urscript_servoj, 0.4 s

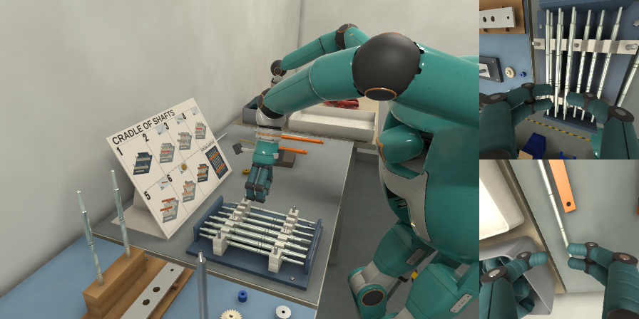R joints 91 118 -112 81 108 -56 -68, 272 -739 87, -1 -17 -99, 71 69 -13, 26, tips 0 -24 130, 12 19 131, -12 19 131. L joints 127 29 -106 87 -79 77 -42, 505 21 132, 16 27 -95, -49 -81 -31, 18, tips 0 18 129, 12 -17 131, -12 -17 130. Torso joints 440. Base. Camera 652 652 554, -14 -89 -43, -99 15 1
servoj([1.5881, 2.0594, -1.9564, 1.4071, 1.8921, -0.9785, -1.1883]) # right
rq_move(202) # right
set_thumb([0.000, -0.024, 0.130]) # right
set_index([0.012, 0.019, 0.131]) # right
set_middle([-0.012, 0.019, 0.131]) # right
servoj([2.2218, 0.5028, -1.8580, 1.5228, -1.3762, 1.3378, -0.7264]) # left
rq_move(218) # left
set_thumb([0.000, 0.018, 0.129]) # left
set_index([0.012, -0.017, 0.131]) # left
set_middle([-0.012, -0.017, 0.130]) # left
set_torso([0.440])
set_base([0.000, 0.000, 0.0000])

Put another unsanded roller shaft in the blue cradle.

servoj([1.5453, 1.9940, -1.9906, 1.4017, 1.8853, -0.9555, -1.4363]) # right
rq_move(212) # right
set_thumb([0.000, -0.020, 0.128]) # right
set_index([0.012, 0.015, 0.130]) # right
set_middle([-0.012, 0.016, 0.130]) # right
servoj([2.2221, 0.5035, -1.8579, 1.5238, -1.3762, 1.3375, -0.7259]) # left
rq_move(217) # left
set_thumb([0.000, 0.019, 0.129]) # left
set_index([0.012, -0.018, 0.131]) # left
set_base([0.000, 0.000, -0.0003])
